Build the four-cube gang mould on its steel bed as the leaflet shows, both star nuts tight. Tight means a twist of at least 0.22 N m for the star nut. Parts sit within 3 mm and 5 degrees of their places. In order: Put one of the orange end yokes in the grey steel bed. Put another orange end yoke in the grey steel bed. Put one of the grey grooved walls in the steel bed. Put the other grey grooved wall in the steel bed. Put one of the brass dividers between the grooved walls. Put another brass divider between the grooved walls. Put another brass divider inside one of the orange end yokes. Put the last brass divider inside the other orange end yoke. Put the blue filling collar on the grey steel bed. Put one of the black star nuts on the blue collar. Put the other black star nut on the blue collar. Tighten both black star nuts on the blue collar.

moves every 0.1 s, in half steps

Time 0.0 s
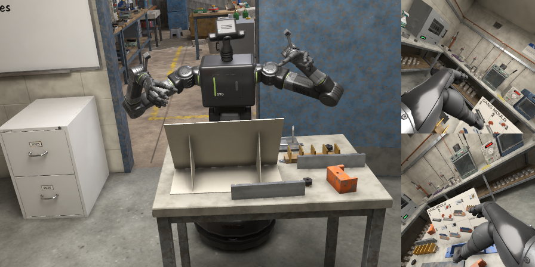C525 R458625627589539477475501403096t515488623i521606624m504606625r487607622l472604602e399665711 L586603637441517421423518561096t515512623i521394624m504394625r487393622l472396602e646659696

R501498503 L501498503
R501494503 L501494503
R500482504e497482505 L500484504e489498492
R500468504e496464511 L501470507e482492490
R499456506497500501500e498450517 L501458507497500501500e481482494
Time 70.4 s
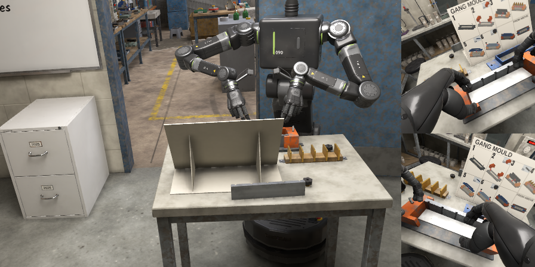C525 R538665647534594498493500400036t515521624i524572626m506572625r490541566l479539560e471610731 L579665644466594502507500600036t515478624i523428626m506428625r490460566l479461560e669646648

hold
hold
B500497501
B501492502
B501486503
B502481504
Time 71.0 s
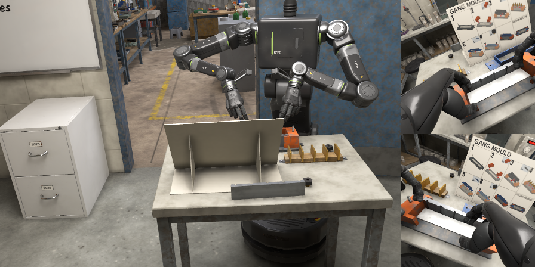C525 R535665647534594498494500400036t515521624i524572626m506572625r490541566l479539560e468610731 L576665645466594502506500600036t515478624i523428626m506428625r490460566l479461560e666646649

B502475505
B503470506
B503464507
B504460509
B504455510
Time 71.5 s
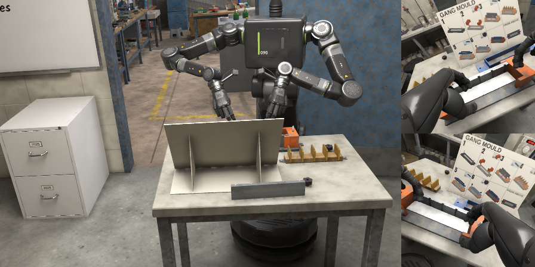C525 R520665650534594499497500400036t515521624i524572626m506572625r490541566l479539560e452610732 L561665649466594501504500600036t515478624i523428626m506428625r490460566l479461560e652646655

B505451510
B505446511
B506444512
B506440513
B506437513
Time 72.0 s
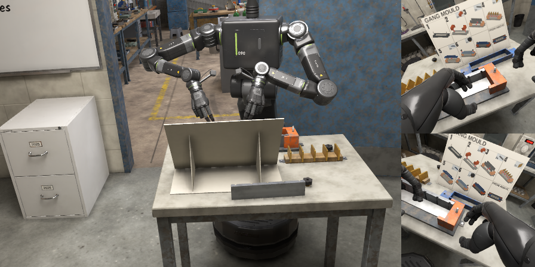C525 R495665654534594500501500400036t515521624i524572626m506572625r490541566l479539560e425610733 L536665655466594500499500600036t515478624i523428626m506428625r490460566l479461560e628646664

B506434514
B507433514
B507432515
B507432515
B507430515
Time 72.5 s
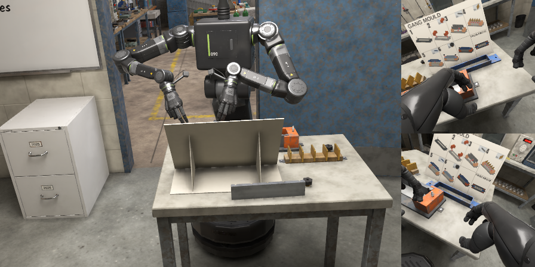C525 R465665658534594502506500400036t515521624i524572626m506572625r490541566l479539560e391610733 L505665660466594498494500600036t515478624i523428626m506428625r490460566l479461560e598646675

B507430514
B506431514
B506434514
B507435514
B507436514
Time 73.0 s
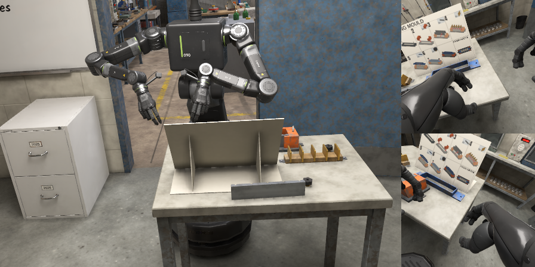C525 R434665660534594504511500401036t515521624i524572626m506572625r490541566l479539560e356610731 L474665665466594496489500599036t515478624i523428626m506428625r490460566l479461560e566646683

B506440513
B505443512
B505446511
B505449511
B505453510
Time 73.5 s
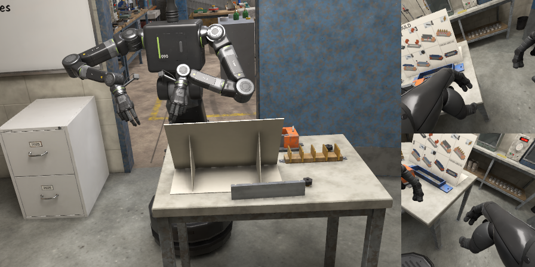C525 R409665660534594505515500401036t515521624i524572626m506572625r490541566l479539560e327610728 L449665667466594495485500599036t515478624i523428626m506428625r490460566l479461560e539646690

B504458509
B503463508
B503468507
B502474505
B502479504
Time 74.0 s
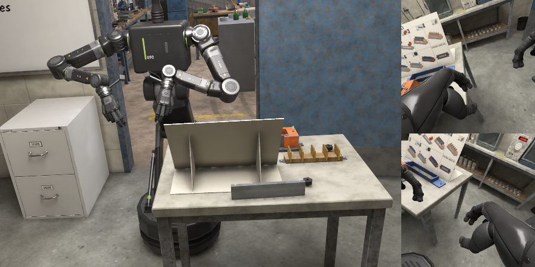C525 R394665660534594506518500402036t515521624i524572626m506572625r490541566l479539560e310610725 L434665667466594494482500598036t515478624i523428626m506428625r490460566l479461560e522646693

B501485503
B501490502
hold
B501498502
B503496504
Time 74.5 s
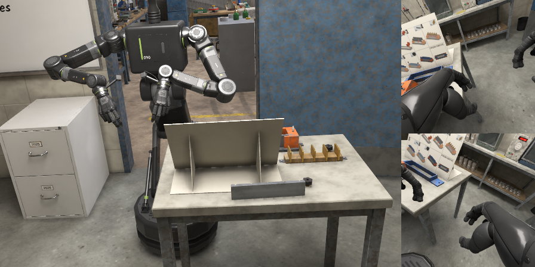C525 R391665660534594506519500402036t515521624i524572626m506572625r490541566l479539560e305610724 L431665667466594493482500598036t515478624i523428626m506428625r490460566l479461560e518646694

B505492508
B506489511
B508486513
B510482516
B512478519
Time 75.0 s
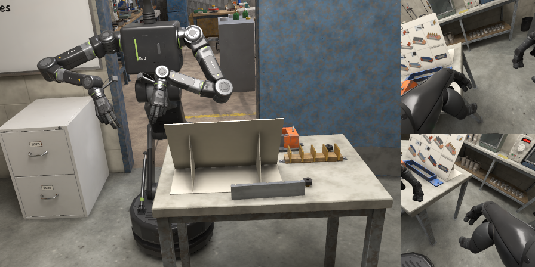C525 R388665655533594508523500403036t515521624i524572626m506572625r490541566l479539560e300610716 L428665664467594492477500597036t515478624i523428626m506428625r490460566l479461560e513646694

B514476523
B515473525
B517470528
B519467531
B521464534
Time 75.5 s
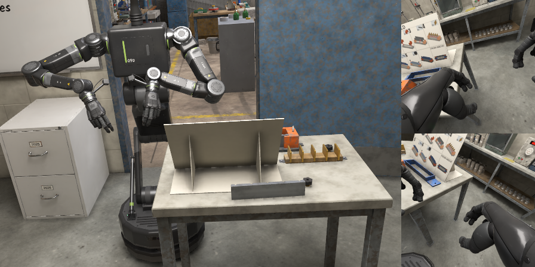C525 R382665643532594511533500405036t515521624i524572626m506572625r490541566l479539560e288610697 L420665657468594489467500595036t515478624i523428626m506428625r490460566l479461560e503646695

B522462536
B525458539
B527456541
B528454543
B529452546
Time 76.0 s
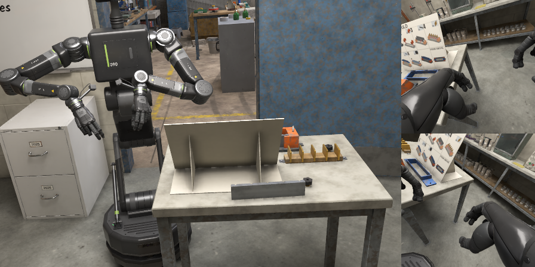C525 R375665625530594516546500411036t515521624i524572626m506572625r490541566l479539560e275610666 L411665644470594484454500589036t515478624i523428626m506428625r490460566l479461560e488646694

B530449548
B531448549
B533445552
B535443554
B536442555
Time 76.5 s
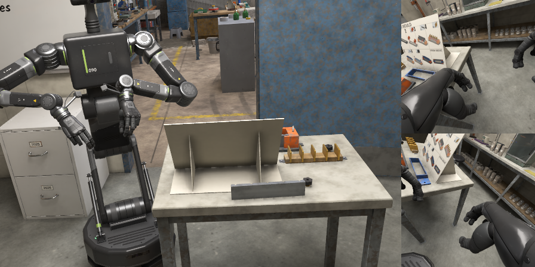C525 R370665602527594521562500421036t515521624i524572626m506572625r490541566l479539560e264610624 L402665627473594479438500579036t515478624i523428626m506428625r490460566l479461560e469646691

B537440557
B537439558
B538437559
B540435562
B541435563
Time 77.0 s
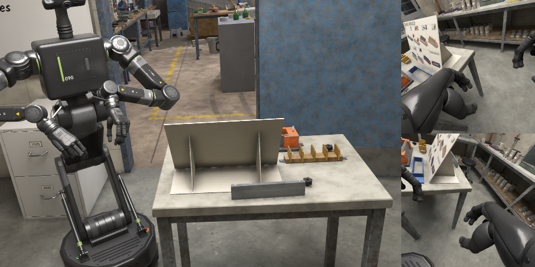C525 R370665574522594526577500437036t515521624i524572626m506572625r490541566l479539560e262610573 L396665605478594473423500564036t515478624i523428626m506428625r490460566l479461560e447646682

B541435562
R504500500 B541433563
B542433564
B542433564
B542433564
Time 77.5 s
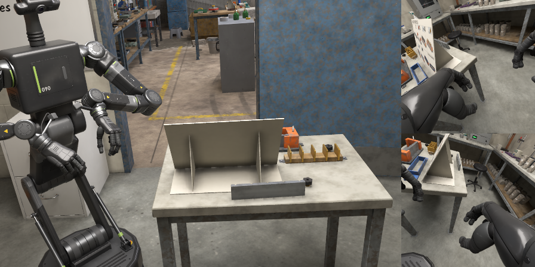C525 R376665544515594531590500456036t515521624i524572626m506572625r490541566l479539560e272610519 L394665581485594469410500544036t515478624i523428626m506428625r490460566l479461560e428646667

B542431565
B542432565
B542433564
B543432565
B542432564
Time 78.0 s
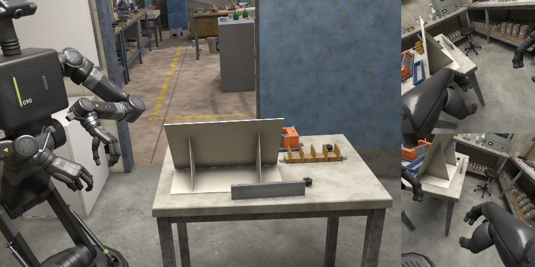C525 R390665517508594533598500478036t515521624i524572626m506572625r490541566l479539560e294610468 L399665557493594466402500522036t515478624i523428626m506428625r490460566l479461560e411646649

B542433564
B540435562
B540435562
B540436561
B539437560
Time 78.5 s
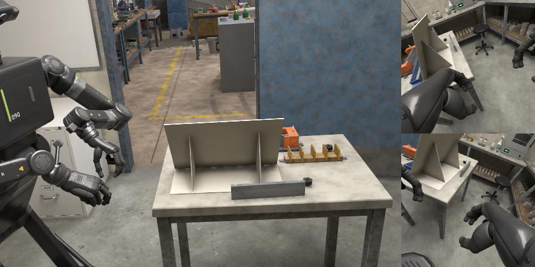C525 R408665494500594534600500500036t515521624i524572626m506572625r490541566l479539560e326610425 L408665535500594466400500500036t515478624i523428626m506428625r490460566l479461560e399646627

B537439558
B537440557
B536442555
B535443554
B533446551
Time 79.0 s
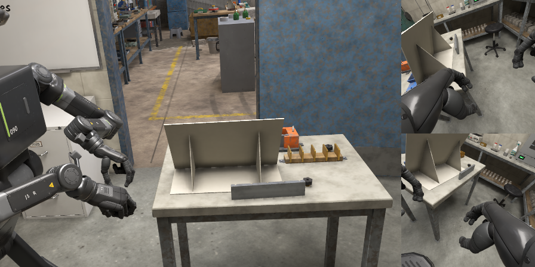C525 R429665478493594533598500520036t515521624i524572626m506572625r490541566l479539560e362610393 L421665518507594466402500480036t515478624i523428626m506428625r490460566l479461560e393646606

B532447550
B530450547
B529452545
B527455543
B525457541
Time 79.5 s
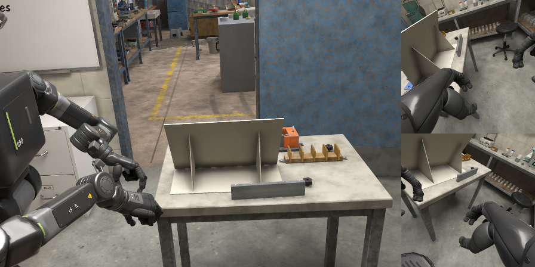C525 R448665468487594532593500536036t515521624i524572626m506572625r490541566l479539560e397610373 L434665506512594468407500464036t515478624i523428626m506428625r490460566l479461560e392646588

B524459539
B522462535
B520465532
B519468530
B517471528
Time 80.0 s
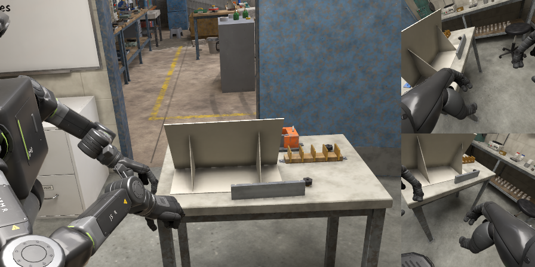C525 R463665462484594530588500547036t515521624i524572626m506572625r490541566l479539560e425610362 L444665498516594470412500453036t515478624i523428626m506428625r490460566l479461560e393646574

B515473525
B513476521
B512480519
B510483516
B508486513
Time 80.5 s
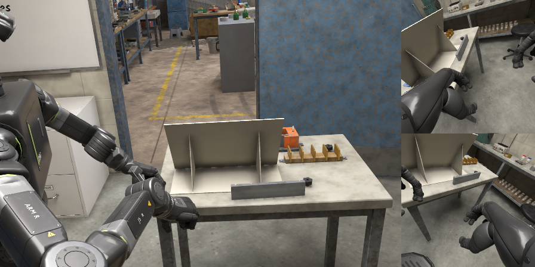C525 R473665460481594529585500553036t515521624i524572626m506572625r490541566l479539560e443610357 L451665495518594471415500447036t515478624i523428626m506428625r490460566l479461560e394646566

B506489510
B504493507
hold
B501498503
B504494507
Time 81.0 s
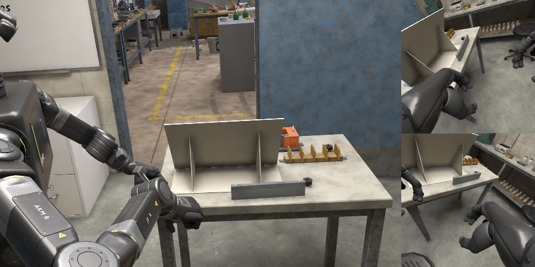C525 R475665460481594528583500555036t515521624i524572626m506572625r490541566l479539560e448610356 L452665494519594471417500445036t515478624i523428626m506428625r490460566l479461560e394646564

B510488516
B516482524
B521476533
B526471540
B531465549
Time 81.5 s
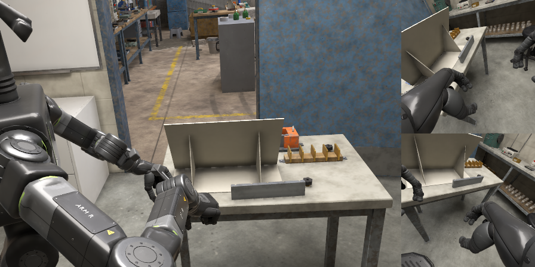C525 R487665463478594526577500564036t515521624i524572626m506572625r490541566l479539560e469610356 L461665494522594474423500436036t515478624i523428626m506428625r490460566l479461560e396646558

B536461555
B539458560
B543454565
B546451570
B548449574
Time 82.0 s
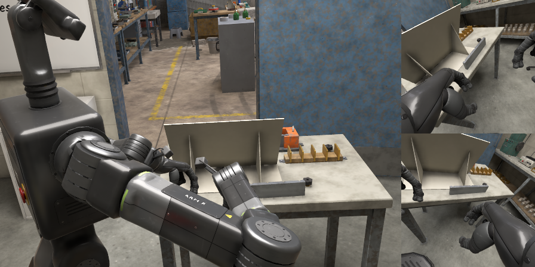C525 R512665474473594521560500580036t515521624i524572626m506572625r490541566l479539560e518610366 L480665499528594480440500420036t515478624i523428626m506428625r490460566l479461560e402646547

B550447576
B551446577
B551447577
B552447578
B550448575
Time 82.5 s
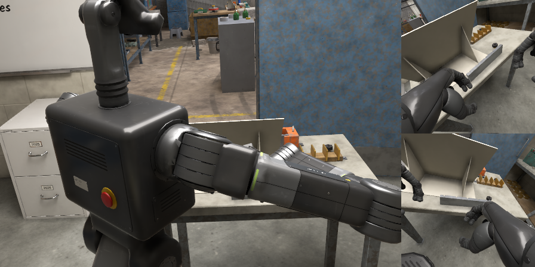C525 R538665495468594512536500593036t515521624i524572626m506572625r490541566l479539560e573610392 L500665510532594488464500407036t515478624i523428626m506428625r490460566l479461560e411646534

B548449573
B546451570
B543454565
B540457561
B535461555
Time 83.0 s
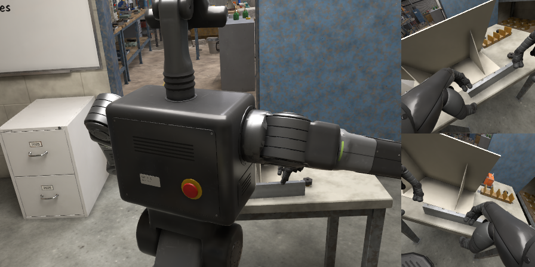C525 R555665519466594504512500599036t515521624i524572626m506572625r490541566l479539560e614610428 L515665524534594496488500401036t515478624i523428626m506428625r490460566l479461560e423646526

B530466547
B525472539
B521477533
B515483524
B510488516
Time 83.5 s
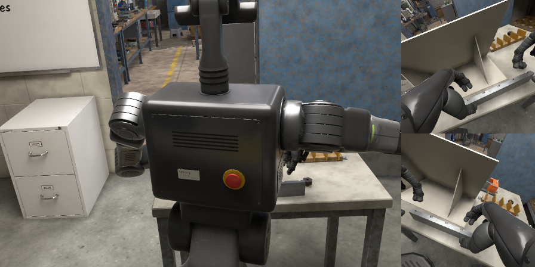C525 R562665532466594500500500600036t515521624i524572626m506572625r490541566l479539560e633610452 L521665532534594500500500400036t515478624i523428626m506428625r490460566l479461560e430646523

hold
hold
hold
hold
hold
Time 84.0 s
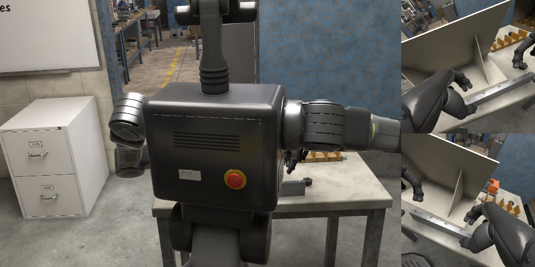C525 R561665533466594500499500600036t515521624i524572626m506572625r490541566l479539560e635610454 L521665532534594500500500400036t515478624i523428626m506428625r490460566l479461560e431646522

hold
R515532515500498500500 L511532513500498500500
R525558525 L520558522
R519550519 L518550517
R505518507 L507518508
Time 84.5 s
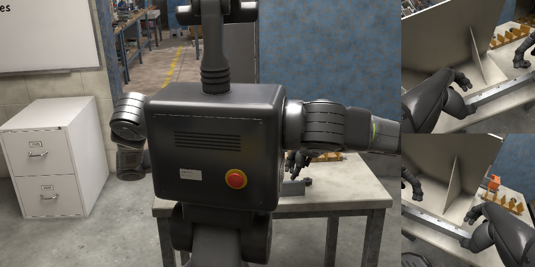C525 R565673536466594499498500600036t515521624i524572626m506572625r490541566l479539560e634612454 L524673536534594500501500400036t515478624i523428626m506428625r490460566l479461560e432648521

hold
hold
hold
R500498500
R500500500 L498500499
R500506500 L498508499
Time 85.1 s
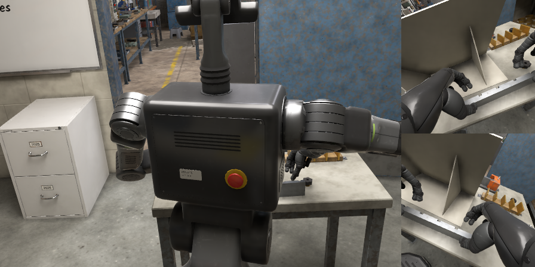C525 R565674536466594499499500600036t515521624i524572626m506572625r490541566l479539560e634613454 L524673536534594501501500400036t515478624i523428626m506428625r490460566l479461560e432648520

R500516500 L499518497
R498528499 L499528497499498502500
R498536499 L499536497e497504494
R498538499 L501538498
R500534500 L497536501
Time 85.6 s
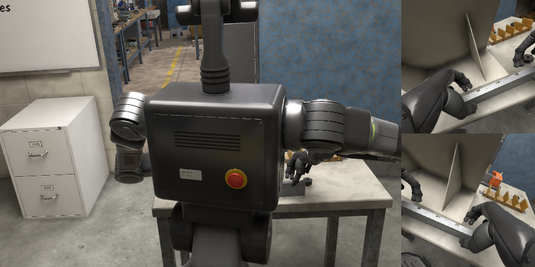C525 R566681536466594499499500600036t515521624i524572626m506572625r490541566l479539560e633616454 L525681535533594500502500400036t515478624i523428626m506428625r490460566l479461560e431649518

R498526499 L498528499
R498518499 L498518499
L498508499
hold
hold
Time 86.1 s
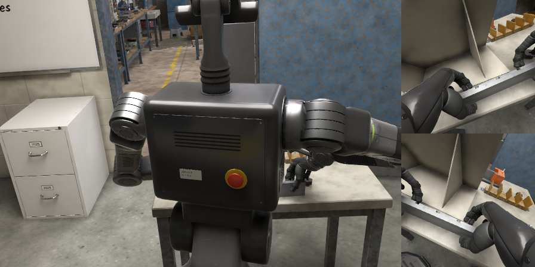C525 R566685536466594499499500600036t515521624i524572626m506572625r490541566l479539560e632618454 L524686535534594500502500400036t515478624i523428626m506428625r490460566l479461560e430650517

Rt500503500i500497500m500497500 Lt500497500i500504500m500503500
Rt500505500i500494500m500495500 Lt500495500i500506500m500505500
Rm500495500 Lt500495500i500506500m500505500
Rt500504500i500494500m500495500 Lt500496500i500506500m500505500
Rt500503500i500494500m500495500 Lt500496500i500506500m500505500
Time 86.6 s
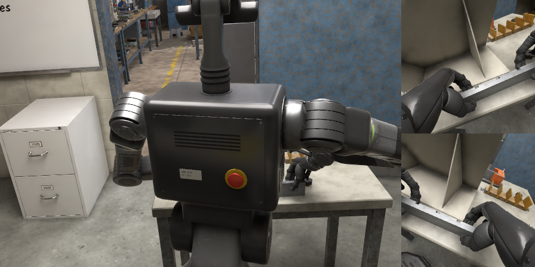C525 R566685536466594499499500600023t515527624i524564626m506565625r490541566l479539560e632618454 L524685535534594500502500400022t515473624i523436626m506434625r490460566l479461560e430650517

Rt500503500i500494500m500495500 Lt500496500i500506500m500505500
Rt500503500i500494500m500495500 Lt500496500i500506500m500505500
Rt500504500i500494500m500495500 Lt500496500i500501499m500505500
Rt500504500i500499499m500495500 Lt500496500m500505500
Rt500504500m500495500 Lt500496500m501500500
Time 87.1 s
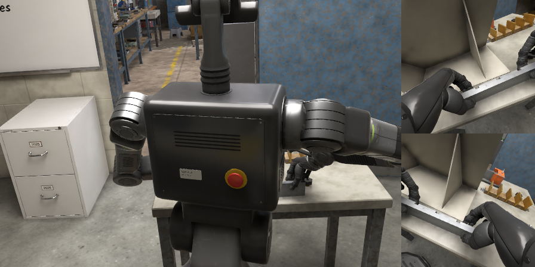C525 R566685536466594499499500600013t515531624i524559626m506559626r490541566l479539560e632618454 L524685535534594500502500400013t515468625i524439625m506440626r490460566l479461560e430650517

Rt501505498i499494498m500497498 Lt500494498i499506499m500504498l500500499
Rt502518494i497486496m500491495r500500497l500501498 Lt502482493i498513496m499510494r500499498l500500497
Rt503529487i496481493m499485491l501500497 Lt503471486i497518493m499517491r500500497l501500497
Rt504532485i496481492m499484491r500500497l501501497 Lt504468485i497518493m499517492
Rt504532485r500500497l501501497 Lr500500497l501499498
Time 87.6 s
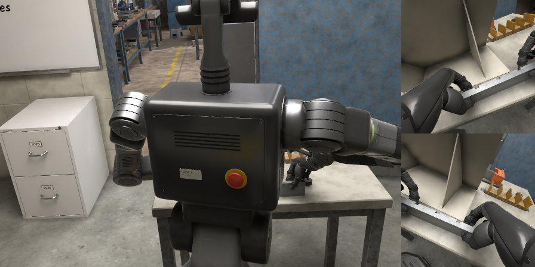C525 R566685536466594499499500600009t515533623i523557625m507557625r491541563l479540556e632618454 L524686535534594500502500400009t516465624i523441625m507441625r491460563l479461557e430650517

Ri497481492 Lm498516492l500500498
Rr499500497l500500498 Lr500500497l500500498
Rr499500497l500500498 Lr499500497l500500498
R496498498
Rr500501497l500501498 Lr500499497l500499498
R496496498 L498496499
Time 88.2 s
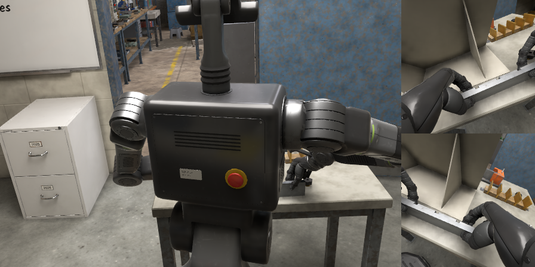C525 R566685536466594500499500600009t516533624i527556626m509557625r490541558l479541553e632618454 L524686535534594501502500400009t515465624i523441625m506441625r490460558l479460553e430650517

R496492498 L498494499
R496486498r500501499l500501499 L498488499r499499499l500499499
R496478498 L498480499
R499466497 L501468498
R503458495502500501500 L506456497501502498500r500498499
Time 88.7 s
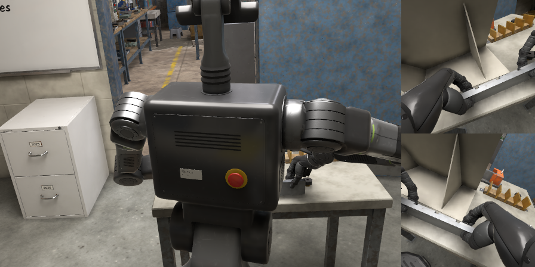C525 R566683536466594499499501600009t516533624i527556626m509557624r490542556l478542551e632617454 L525683535533594500502499400009t515466624i523442625m506441625r490458557l478458552e431650517

R517448486502502501500 L517448493501506498500
R532448474500506500500 L532448488501508498500e539492524
R548450462500510500500 L550450479500512500500e556494523
R560456453500514500500 L562454474500514500500e568496521
R564458449500516500500t504533485r500501499 L569456474500516500500e573496517
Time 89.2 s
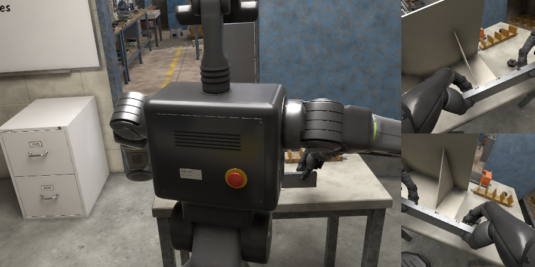C525 R576672530466594502507500600009t516533624i527556626m509557624r490542556l478542551e637608443 L534672532534594498494500400009t515466624i523442625m506441625r490457556l478458551e441649522

R565460447500516500500 L570458472500518500500e574494515
R564458449500516500500 L569458474500518500500e575490513
R562458449500514500500 L568458476499516497500e573488512
R561458451500514500500 L568458476499516497500e572486510
R557460454500514500500 L564460475500514500500e571482507
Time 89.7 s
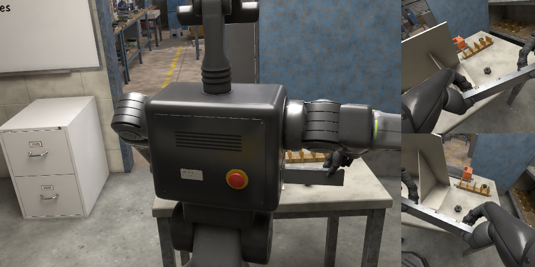C525 R593663517467594507521500598009t516533624i527556626m509557624r490543556l478542551e639594423 L553664525533594493480499402009t515466624i523442625m506441625r490457556l478458551e460647525

R547466460500512500500 L555464478500512500500e560484503
R532474470500508500500 L538474484500510500500e543488501
R516482484 L521482491e524492502
Le512496502
R496494500
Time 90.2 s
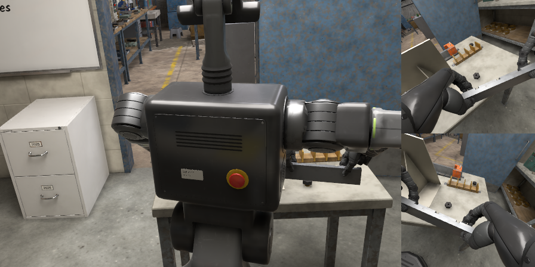C525 R602659510467594510528500596009t516533624i527556626m509557624r490543556l478542551e637587413 L562659522532594490473499404009t515466624i523442625m506441625r490457556l478458551e469644525

hold
hold
hold
Rt505533484m497486493 B497504496
B492511489
B486520479
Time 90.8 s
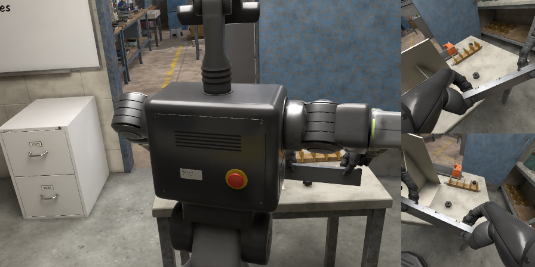C525 R601659509467594510529500596009t517533624i527556626m509557625r490543556l478542551e634587411 L562659521531594490471499404009t515466624i523442625m506441625r490457556l478458551e468644525

B480529471
B475537464
B470544458
B467549452
B465554447
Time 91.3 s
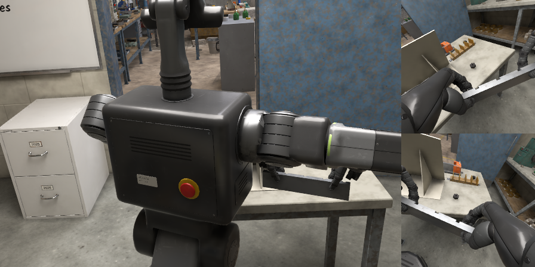C525 R584659489469594514542500591009t517533624i527556626m509557625r490543556l478542551e605587387 L547659506530594486459499409009t515466624i523442625m506441625r490457556l478458551e455644523

B463557443
B462558442
B461559441
R497496501 B461560441
B463558443
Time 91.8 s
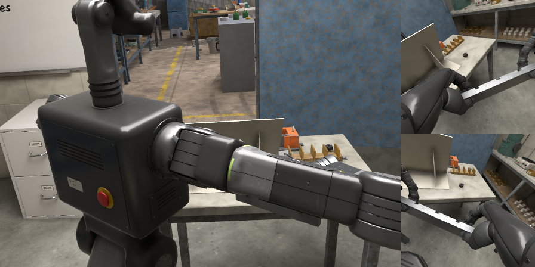C525 R556659462473594520560500580009t517533624i527556626m509557625r490543556l478542551e554587359 L522659487527594480441499419009t515466624i523442625m506441625r490457556l478458551e436644523

B465554448
B467550451
B471543457
B475537463
B480529471
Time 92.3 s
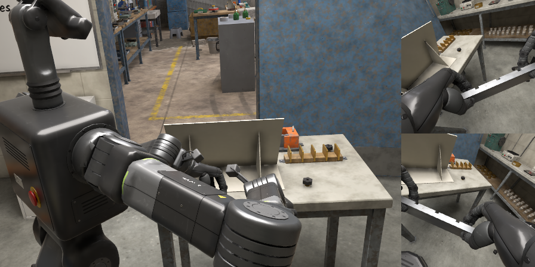C525 R528658446477594525572500569009t517533624i527556626m509557625r490543556l478542551e510587345 L499659476523594476428500431009t515466624i523442625m506441625r490457556l478458551e422644526

B485522478
B491512487
B496505495
B500503498
Rt506534484 Lt506468485 B500505496
